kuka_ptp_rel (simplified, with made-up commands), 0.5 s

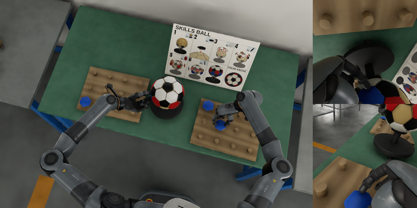R joints 58 49 -61 66 118 -81 -55, 561 -195 828, -41 0 -91, 12 99 -6, 20, tips 16 21 124, 26 71 125, 6 45 64, -14 43 56. L joints 42 73 -53 96 144 -43 120, 612 172 936, 47 -87 17, 18 28 94, 22, tips 17 -19 124, 26 -71 125, 6 -44 75, -13 -41 67. Torso joints 631. Base. Camera 103 66 2334, 32 5 -95, 14 -99 0

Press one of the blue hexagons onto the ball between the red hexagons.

R: PTP_REL {A1 -0.07, A2 0.12, A3 0.05, A4 0.00, A5 0.06, A6 -0.07, A7 -0.12}
R: GRIP(5.0)
R: SET_thumb({thumb_x 0.0, thumb_y -6.2, thumb_z 1.0})
R: SET_index({index_x 1.0, index_y 5.0, index_z 1.7})
L: PTP_REL {A1 0.51, A2 -0.32, A3 -0.35, A4 0.31, A5 -0.55, A6 0.55, A7 0.76}
L: GRIP(25.8)
L: SET_index({index_x 1.0, index_y -2.0, index_z 0.5})
SET_base({forward -0.1, left 0.0, turn_left 0.05})
